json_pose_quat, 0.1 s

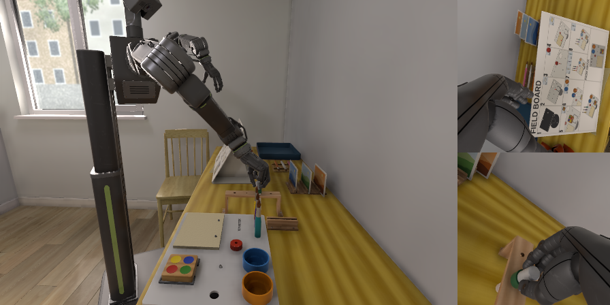R 386 -454 107, 1 0 -100, 75 -66 0, 10, tips 13 27 104, 20 51 105, 5 49 105, -8 34 51, -18 34 46. L 403 101 440, 6 47 -88, -56 74 36, 81, tips 13 10 103, 18 -89 104, 3 -90 105, -11 -90 102, -24 -88 86. Base. Camera 20 -1077 406, 37 89 -25, 92 -38 0
{"right": {"position": [0.386, -0.454, 0.107], "rotation": [0.001, 0.911, 0.413, 0.003], "gripper": 0.010, "thumb": [0.013, 0.027, 0.104], "index": [0.020, 0.051, 0.105], "middle": [0.005, 0.049, 0.105], "ring": [-0.008, 0.034, 0.051], "little": [-0.018, 0.034, 0.046]}, "left": {"position": [0.403, 0.101, 0.440], "rotation": [0.102, -0.279, 0.928, 0.224], "gripper": 0.081, "thumb": [0.013, 0.010, 0.103], "index": [0.018, -0.089, 0.104], "middle": [0.003, -0.090, 0.105], "ring": [-0.011, -0.090, 0.102], "little": [-0.024, -0.088, 0.086]}, "base": [0.000, 0.000, 0.000]}

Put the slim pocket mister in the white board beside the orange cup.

{"right": {"position": [0.386, -0.454, 0.128], "gripper": 0.000, "thumb": [0.014, 0.037, 0.101], "index": [0.019, 0.044, 0.103], "middle": [0.005, 0.045, 0.103], "ring": [-0.008, 0.034, 0.049], "little": [-0.018, 0.034, 0.044]}, "left": {"position": [0.402, 0.101, 0.440], "rotation": [0.101, -0.279, 0.928, 0.225]}}
